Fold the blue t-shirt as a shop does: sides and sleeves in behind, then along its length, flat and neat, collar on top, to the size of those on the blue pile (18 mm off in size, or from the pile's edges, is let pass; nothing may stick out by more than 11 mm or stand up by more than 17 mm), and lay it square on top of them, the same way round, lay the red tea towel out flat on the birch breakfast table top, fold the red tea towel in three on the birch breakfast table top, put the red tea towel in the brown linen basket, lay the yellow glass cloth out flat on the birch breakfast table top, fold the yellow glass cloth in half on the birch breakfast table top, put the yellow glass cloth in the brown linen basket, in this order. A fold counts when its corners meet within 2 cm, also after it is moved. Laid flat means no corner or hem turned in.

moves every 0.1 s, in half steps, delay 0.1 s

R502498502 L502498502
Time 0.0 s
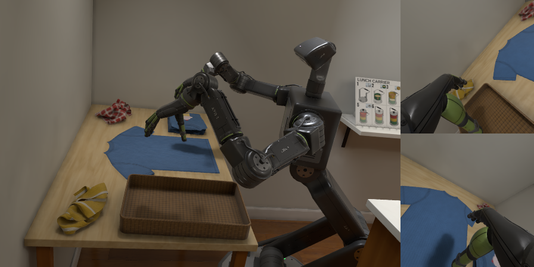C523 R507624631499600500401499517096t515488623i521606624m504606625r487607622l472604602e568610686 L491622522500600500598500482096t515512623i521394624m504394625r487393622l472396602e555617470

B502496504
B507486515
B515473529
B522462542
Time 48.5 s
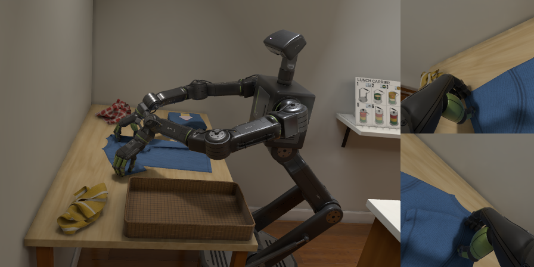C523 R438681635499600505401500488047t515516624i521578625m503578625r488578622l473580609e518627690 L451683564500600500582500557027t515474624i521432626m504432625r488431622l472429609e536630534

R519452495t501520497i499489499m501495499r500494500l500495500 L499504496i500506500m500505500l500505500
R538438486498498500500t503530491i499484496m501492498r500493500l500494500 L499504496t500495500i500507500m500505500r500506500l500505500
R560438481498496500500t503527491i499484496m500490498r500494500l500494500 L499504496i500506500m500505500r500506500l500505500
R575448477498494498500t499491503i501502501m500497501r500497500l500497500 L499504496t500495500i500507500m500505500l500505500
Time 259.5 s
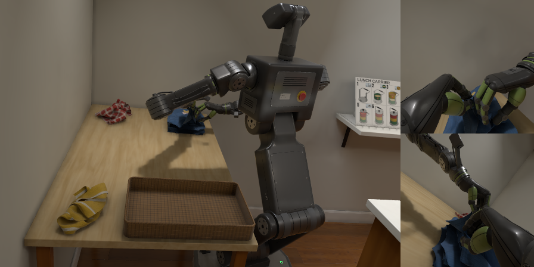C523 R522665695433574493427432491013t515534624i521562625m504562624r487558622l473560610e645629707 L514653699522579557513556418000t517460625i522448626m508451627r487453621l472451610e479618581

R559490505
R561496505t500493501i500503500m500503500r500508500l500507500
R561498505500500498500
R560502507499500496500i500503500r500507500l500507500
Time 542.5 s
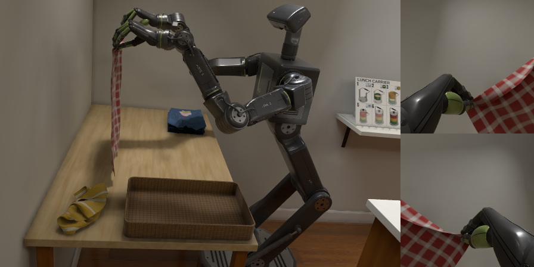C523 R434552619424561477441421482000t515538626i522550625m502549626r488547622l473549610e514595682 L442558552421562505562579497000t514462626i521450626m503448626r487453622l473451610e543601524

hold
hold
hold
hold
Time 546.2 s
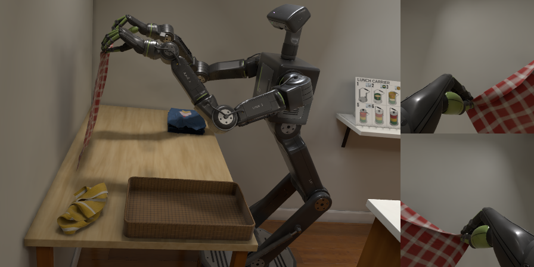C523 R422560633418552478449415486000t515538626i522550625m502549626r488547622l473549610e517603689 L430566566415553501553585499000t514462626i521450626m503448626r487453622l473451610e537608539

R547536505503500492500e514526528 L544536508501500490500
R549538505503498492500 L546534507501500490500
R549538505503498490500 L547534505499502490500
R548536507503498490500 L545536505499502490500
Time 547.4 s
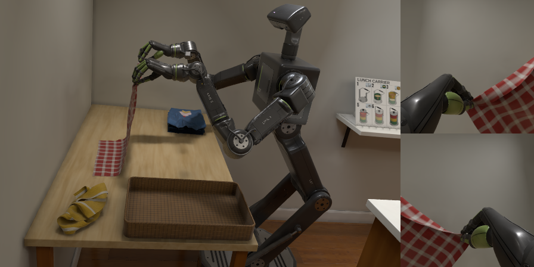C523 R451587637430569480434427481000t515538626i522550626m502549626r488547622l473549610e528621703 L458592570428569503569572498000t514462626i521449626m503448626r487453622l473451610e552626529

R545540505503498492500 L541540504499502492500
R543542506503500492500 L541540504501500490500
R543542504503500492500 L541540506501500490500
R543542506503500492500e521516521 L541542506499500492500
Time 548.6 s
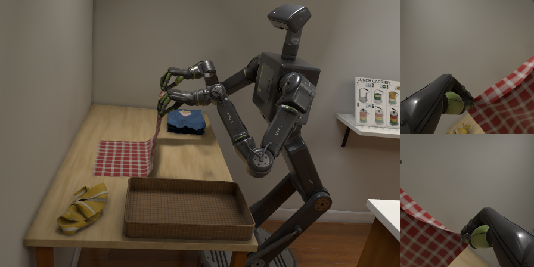C523 R478616640444581483422441477000t515538626i522550626m502549626r488547622l473549610e545634714 L483620573442581503581558496000t514462626i521449626m503448626r487453622l473451610e573638524

R519520503 L519520503
R512514502502500498500 L512512502500502498500
R508506501 L506504501
L504500499500500498500
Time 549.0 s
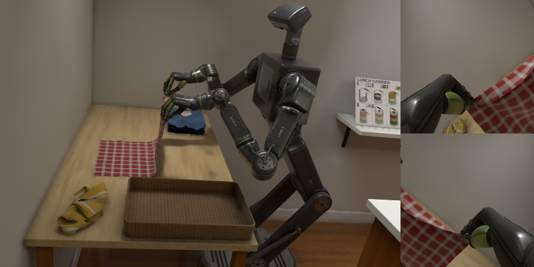C523 R481620641446583484421444476000t515538626i522550626m502549626r488547622l473549610e548636716 L486625574444583503583556495000t514462626i521449626m503448626r487453622l473451610e577640523

hold
hold
hold
hold
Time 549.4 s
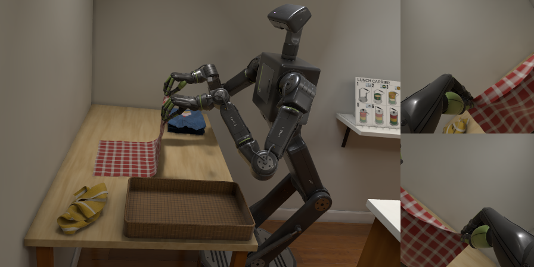C523 R481620641446583484421444476000t515538626i522550626m502549626r488547622l473549610e549636716 L486625573445583503583556495000t514462626i521449626m503448627r487453622l473451610e577640523

R502496498 L502498500
L500498498
hold
hold
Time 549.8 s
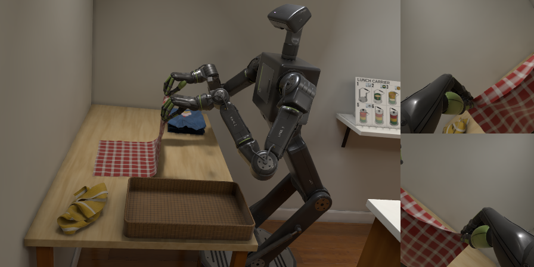C523 R481620640446583484421444476000t515538626i522550626m502549626r488547622l473549610e548636715 L486625573445583503583556495000t514462626i521449626m503448627r487453622l473451610e577640523

hold
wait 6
B499500500
B490501500
B475502499
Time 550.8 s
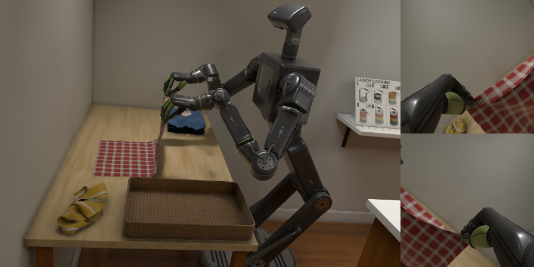C523 R481620640446583484421444476000t515538626i522550626m502549626r488547622l473549610e548636716 L486625573445583503583555495000t514462626i521449626m503448627r487453622l473451610e577640523

L510494501500500502500 B460503498
B453504498
B453504499
B462503499
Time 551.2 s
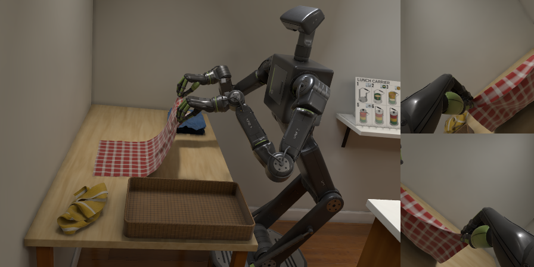C523 R496620642446583484421444477000t515538626i522550626m502549626r488547622l473549610e564636717 L501625574444583503583556495000t514462626i521449626m503448627r487453622l473451610e591640523

B478502499
hold
hold
hold
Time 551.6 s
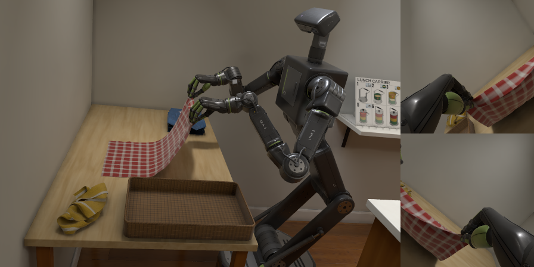C523 R507620642446583484421444477000t515538626i522550626m502549626r488547622l473549610e575636717 L512625575444583503583556495000t514462626i521449626m503448627r487453622l473451610e602640524

hold
hold
hold
hold
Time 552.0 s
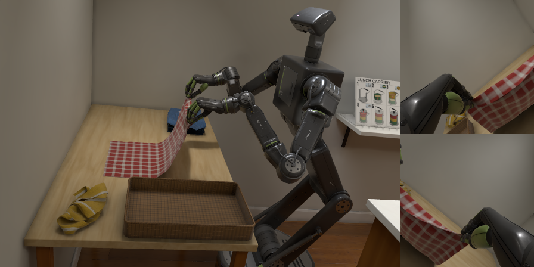C523 R507620642446583484421444477000t515538626i522550626m502549626r488547622l473549610e574636717 L511625575444583503583556495000t514462626i521449626m503448627r487453622l473451610e601640524

hold
hold
hold
hold
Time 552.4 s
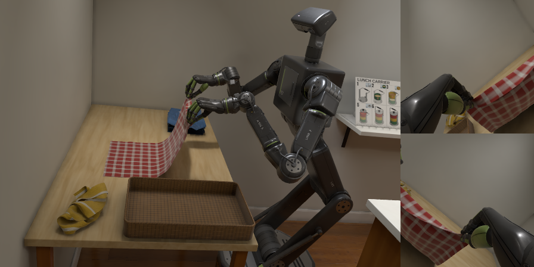C523 R506620642446583484421444477000t515538626i522550626m502549626r488547622l473549610e574636717 L511625575444583503583556495000t514462626i521449626m503448627r487453622l473451610e601640524

hold
hold
L502498500
hold
hold
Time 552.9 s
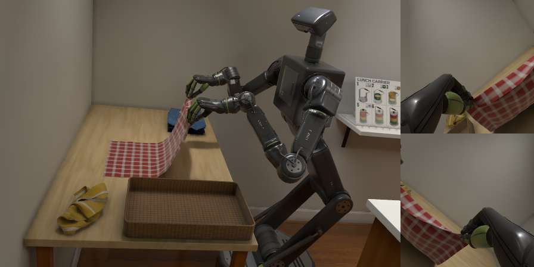C523 R506620642446583484421444477000t515538626i522550626m502549626r488547622l473549610e574636717 L511625575444583503583556495000t514462626i521449626m503448627r487453622l473451610e601640524

hold
R508502501 L508502501
R512508502500500498500 L512508502500500498500
R521518503501498496500 L519516503499502496500
R525524504501498496500 L525522502499502494500
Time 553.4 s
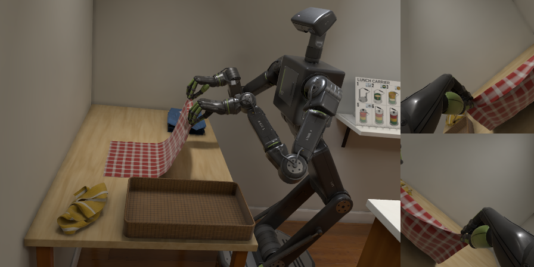C523 R508622642447583484420445477000t515538626i522550626m502549626r488547622l473549610e575636717 L512626575445584503583555495000t514462626i521449626m503448627r487453622l473451610e602640524

R531532506503496493500 L531530504499502494500
R535534507503496493500 L533534505499502494500
R535538507503498493500 L535536505501502494500
R535540505501498492500 L535536505501502492500
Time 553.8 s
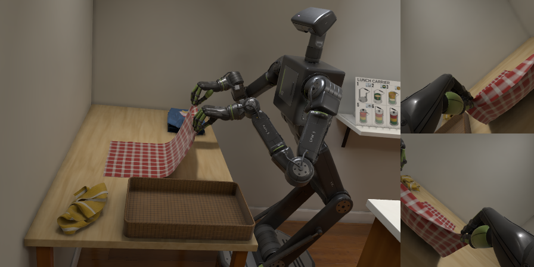C523 R514629644451586485418449474000t515538626i522550626m502549626r488547622l473549610e580638721 L519633576449586504586551493000t514462626i521449626m503448627r487453622l473451610e608642523

R535540505501498492500 L533536505499502492500
R533538505503498493500 L533538505499502492500
R533540505503498493500 L533538505499500494500
R533542507503498493500 L531536504499500494500
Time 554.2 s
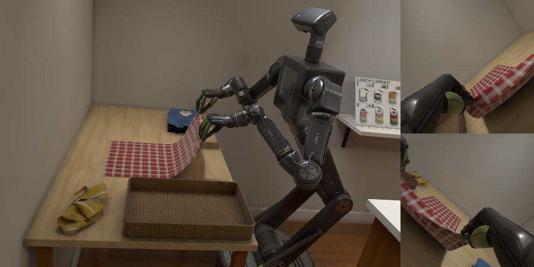C523 R522638645456588485416453472000t515538626i522550626m502549626r488547622l473549610e588639724 L526642577454589504588546492000t514461626i521449626m503448627r487453622l473451610e616643521

R533542507501498494500 L531536504499500494500
R533540505501500494500 L531538504499500494500
R533540505501500494500e530500514 L531538506501500494500
R531542506503500495500e530498514 L529538506501500494500
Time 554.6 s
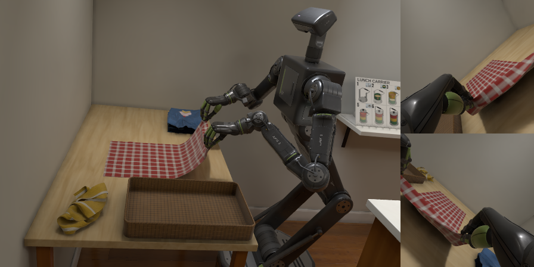C523 R528648646460591486414458471000t515538626i522550626m502549626r488547622l473549610e595641727 L532650578458591504590542492000t514461626i521449626m503448627r487453622l473451610e623645521

R531544506503500495500e532500511 L529540504499500494500
R529542506501500494500 L527540504499500494500
R529544506501500494500 L527540504499500494500
R529544504501500496500 L527538504499500494500e526498496
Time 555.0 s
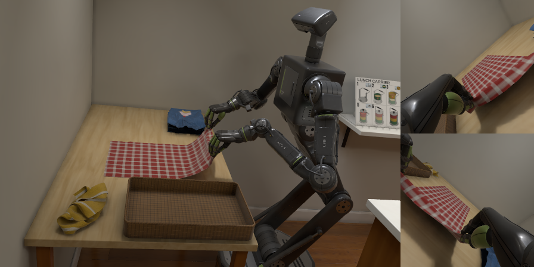C523 R534656647463592487413461470000t515538626i522550626m502549626r488547622l473549610e602640730 L538658578461592504592539492000t514461626i521449626m503448627r487453622l473451610e630645522

R527544504503500495500 L527538502499500494500
R525544504503500493500 L525538502499500494500
R525544504501500494500 L523536503499500494500
R525544504501500496500 L521534503499500494500
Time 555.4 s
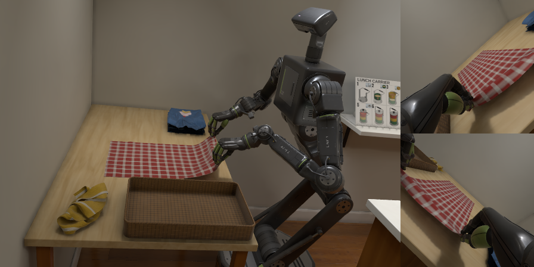C523 R541667648468594489411466470000t513543625i522550626m502547625r488547622l473549610e609641731 L544668579466594503594534492000t514461626i521449626m503448627r487453622l473451610e636645522

R521536503501500496500t507528486 L516528502499500496500
R514528502501500496500t507525487 L514524502499500496500
R510520501 L510516501
R508514501 L506510501500500498500
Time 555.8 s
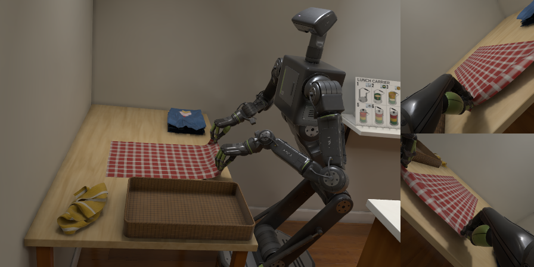C523 R544675649470595490410469469000t511552622i523548625m501550626r488547622l473549610e613641731 L548674580469595502595531491000t514461626i521449626m503448627r487453622l473451610e640645522

L502504500
R500502500
Rt506520489
hold
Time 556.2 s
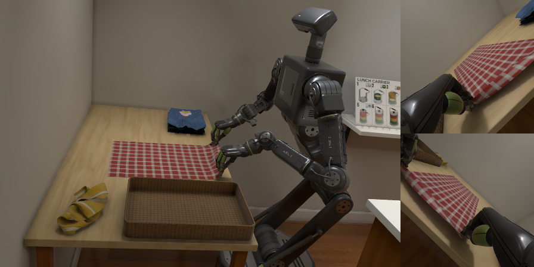C523 R545676649470595490410469469000t512555621i522546624m501551626r488547622l473549610e615641731 L548675580469595502595531491000t514461626i521449626m503448627r487453622l473451610e641645523

Rm504488494
hold
hold
R498500500 L500500498
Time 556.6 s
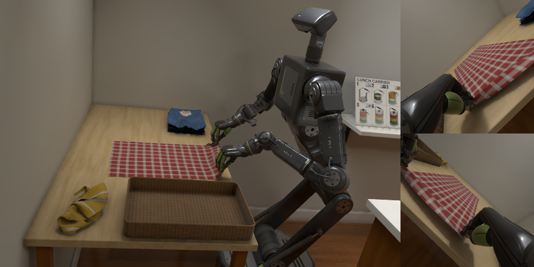C523 R545676649470595490410469469000t515555621i523547625m506551627r488547622l473549610e615641731 L548675580469595502595531491000t514461626i521449626m503448627r487453622l473451610e641645523

hold
L500500500
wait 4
Rt503515491i496487493m498489494r499502500l499502500 Lt504467485i498517493m502509495r500498500l499498500
Rt501496500i498501499m498501498r499510501l498509501 Lt502486494i500502498m501496498r500492501l497488501
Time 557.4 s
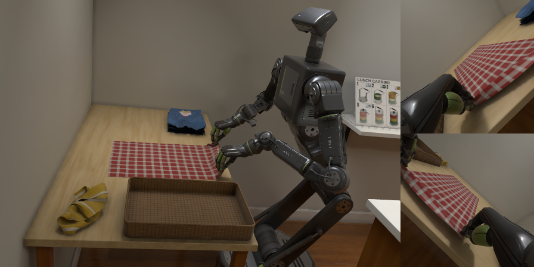C523 R545677649470595490410469469000t515555621i523547625m506551627r488547622l473549610e615641731 L548675580469595502595531491000t514461626i521449626m503448627r487453622l473451610e641645523

Rt500475504i500519502m499514499r499525501l498522501 Lt500511499i499484501m500484500r499475501l498474501
Rt501461505i499530502m501525499r499526500l500524500 Lt500518499i499473501m500481500r499472501l500474500
Rt502456506i499532502m500519500r501519499 Lt500527499i499477499m500484499r500479499
Rt502450507i499534502m500513501r501511499l501509499 Lt500518500i499485499m500487499r501489499l502492499
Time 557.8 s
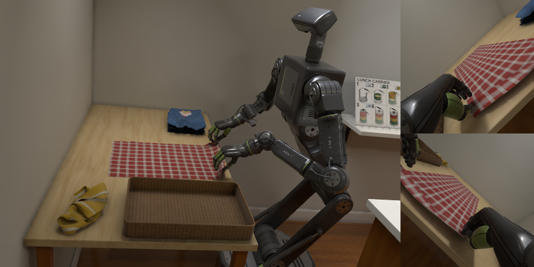C523 R545677649470595490410469469000t512547620i522556624m503566625r486571623l471571610e615641731 L548675580469595502595531491026t516472625i522431627m504431627r487428623l471426611e641645523

Rt503476500i498515499m501507500r501505499l501506499 Lt499508500i499496499m500493499l501496499
R500498500t500497500i500502500
Rt500505500i500497501
Rt499507501m500501500
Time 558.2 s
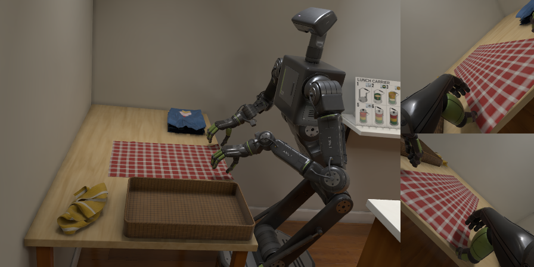C523 R545677649470595490410469469054t516510624i520581625m504576625r487578621l472578609e615641731 L548675580469595502595531491047t515484625i521422626m504422625r488422622l472421609e641645523

Rt500504500l500501500
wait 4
R500498500 L500498500
R500496500 L500496500
R500492500 L502494500
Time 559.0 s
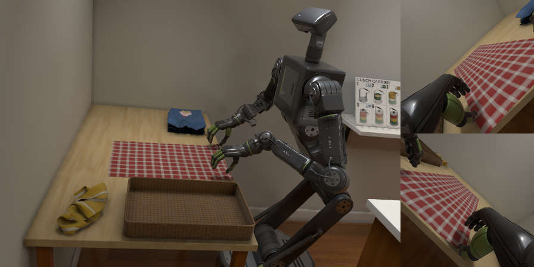C523 R545676649470595490410469469046t515517624i521577625m504577625r487578621l472580609e615641731 L548675580469595502595531491047t515484625i521423626m504422625r488422622l472421609e641645523

R500488500 L502490500
R502484500 L504488501
R502484502e490496503 L504486501
R502484502e490494503 L504488499
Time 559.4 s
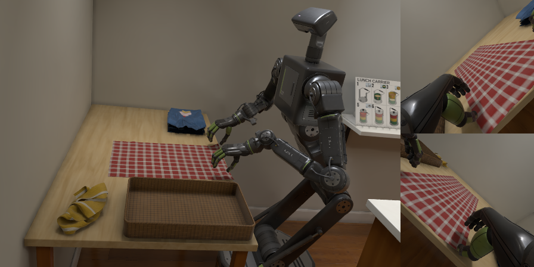C523 R545674649470595490410469469046t515517624i521577625m504577625r487578621l472580609e614641731 L548673580469595502595531491047t515484625i521423626m504422625r488422622l472421609e641645522

R500486500 L504488499
R500490500
R500496500 L502496500
hold
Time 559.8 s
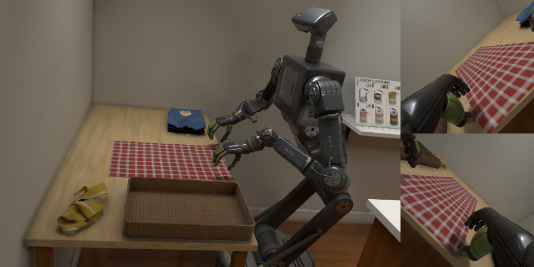C523 R545672649470595490410469469046t515517624i521577625m504577625r487578621l472580609e613640732 L549671580469595502595531491047t515484625i521423626m504422625r488422622l472421609e641645522

hold
hold
B503500500
B513500501
B529501501
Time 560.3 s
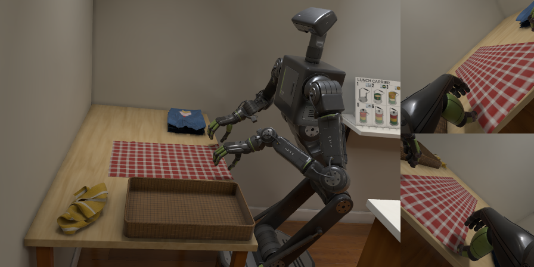C523 R545672649470595490410468469046t515517624i521577625m504577625r487578621l472580609e612640732 L549671580469595502595531491047t515484625i521423626m504422625r488422622l472421609e640645522

B542501502
B550501502
B551501502
L502498502 B545502502
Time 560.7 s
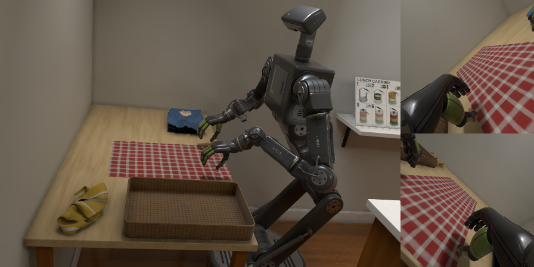C523 R532672647470595490410468469046t515516624i521577625m504577625r487578621l472580609e596640729 L537671577469595502595531492047t515484625i521423626m504422625r488422622l472421609e625645520

R510494501500500500500 B533501502
R512494500 B517500501
hold
hold
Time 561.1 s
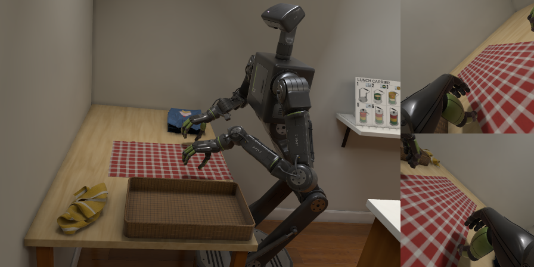C523 R513672643471595490410469468046t515517624i521577625m504577625r487578621l472580609e581640727 L518672574470595502595530492047t515484625i521423626m504422625r488422622l472421609e611645517

hold
hold
hold
hold
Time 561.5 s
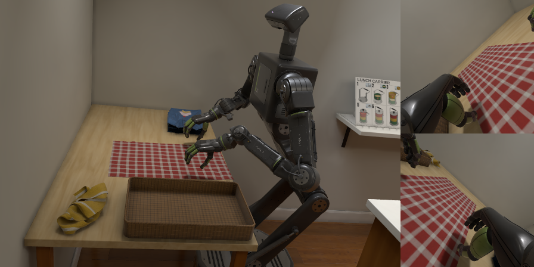C523 R516671644471595489410469468046t515517624i521577625m504577625r487578621l472580609e582640727 L520671575469595502595531492047t515484625i521423626m504422625r488422622l472421609e611645518

hold
hold
R500498500 L500498500
R490496499 L492496499
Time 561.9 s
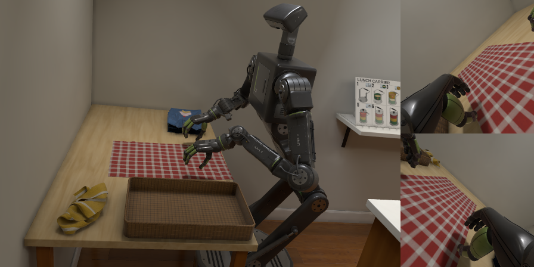C523 R515672644471595489410469468046t515517624i521577625m504577625r487578621l472580609e581640727 L519671574469595502595531492047t515484625i521423626m504422625r488422622l472421609e611645518

R475494498500502498500 L480496499500498498500
R459492494501502496500 L465494497499498496500
R444492492503504495500 L453492497499496496500
R428492492503504495500 L441492495499494494500
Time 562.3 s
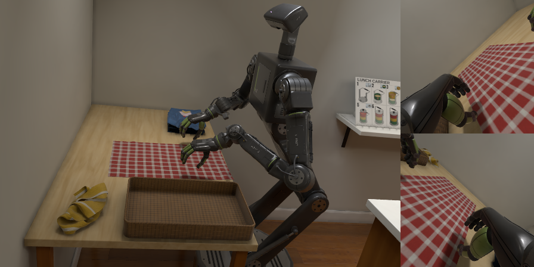C523 R510671643472595490410470469046t515517624i521577625m504577625r487578621l472580609e577641725 L515670574470596502595530493047t515484625i521423626m504422625r488422622l472421609e607646519

R420492490501506494500 L430494494501494494500
R418492490501506492500 L426494495501494492500
R418494490503506492500e430500462 L426494493501492492500
R416496490503506492500 L426494493501492492500
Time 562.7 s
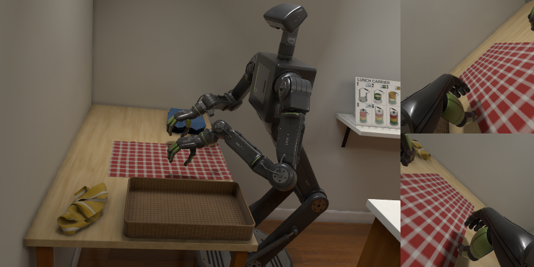C523 R494669641477597493407475472046t515517624i521577625m504577625r487578621l472580609e565644718 L501669573475597500597525497047t515484625i521423626m504422625r488422622l472421609e593649523

R417496488503508492500 L424496491501492490500
R417498488503508492500 L424498491501492490500e425488523
R417500488503508490500 L424500489501490490500
R419504488502508488500 L422502489501490490500
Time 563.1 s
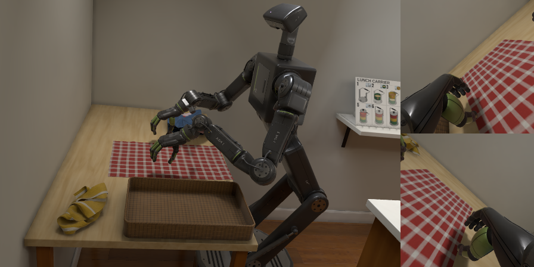C523 R478669639482598495405482476046t515517624i521577625m504577625r487578621l472580609e550643708 L487669572482598500598518502047t515484625i521423626m504422625r488422622l472421609e577648529

R421508487502508488500 L422506489500490488500
R423512487503510490500 L424512489500490488500
R429518486503508490500 L430518490502490488500
R450524489503506492500 L450526493501492492500
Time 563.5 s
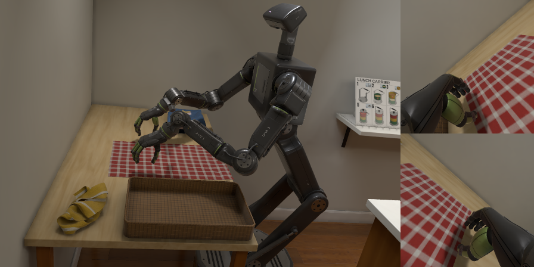C523 R460671636492600498402492481046t515517624i521577625m504577625r487578621l472580609e538640696 L470671570492600499599508510047t515484625i521423626m504422625r488422622l472421609e561644536

R473526496501504496500 L471530496499494496500
R492522499 L490528497500498500500
R500514500 L500520500
L504512499
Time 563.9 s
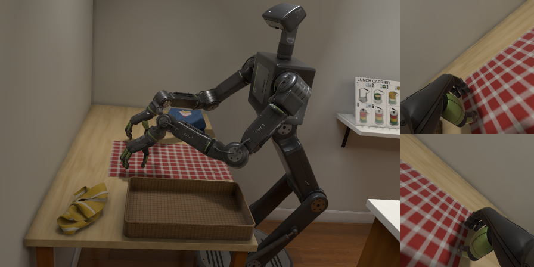C523 R450677634498600500401498485046t515517624i521577625m504577625r487578621l472580609e533638690 L460678568498600500599502515047t515484625i521423626m504422625r488422622l472421609e555642541

hold
hold
hold
hold
hold
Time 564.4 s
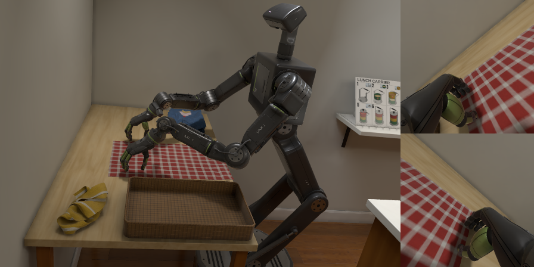C523 R450678634497600500401497485046t515517624i521577625m504577625r487578621l472580609e534638690 L460680568497600500599503514047t515484625i521423626m504422625r488422622l472421609e556642541

R504496501 L504496501
hold
L504498499
hold
hold
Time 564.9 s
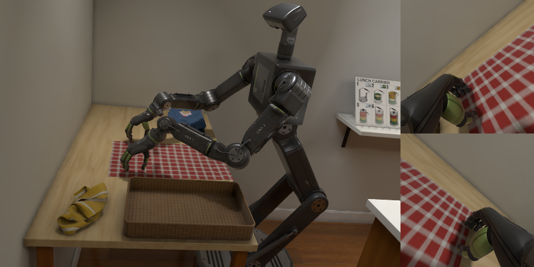C523 R451678635497600500401497485046t515517624i521577625m504577625r487578621l472580609e534639690 L460679568497600500599503514047t515484625i521423626m504422625r488422622l472421609e556643541

R502506500 L502506500
R502516500 L502514500
R502518500 L502518502
R502514500 L502514502
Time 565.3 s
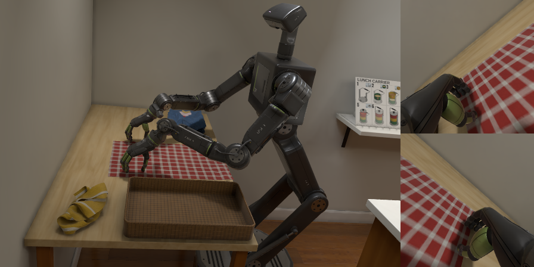C523 R451680635497600500401497485046t515517624i521577625m504577625r487578621l472580609e534639689 L460682568497600500599503514047t515484625i521423626m504422625r488422622l472421609e556643541

R502508500 L502508502
L502502500
hold
hold
